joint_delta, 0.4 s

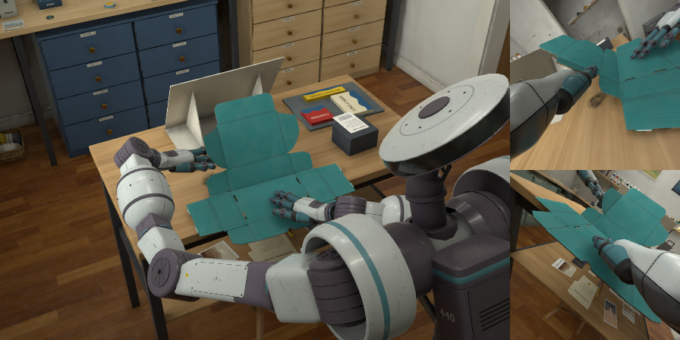R joints 49 37 -54 124 1 -68 53, 630 -33 813, 28 8 -96, 93 23 29, 36, tips 73 128 92, 38 177 120, 5 192 123. L joints 78 27 -30 57 88 -79 -68, 895 216 906, 7 -24 -97, -25 93 -26, 33, tips 73 -128 92, 36 -172 126, 6 -189 126. Torso joints 464. Base. Camera -510 655 2101, 71 -34 -62, -45 -89 -2

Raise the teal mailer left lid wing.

R511497497490537484488483t500500499i500499502m503484516 L423577535722517489628502i501494492m500499500 B500500500
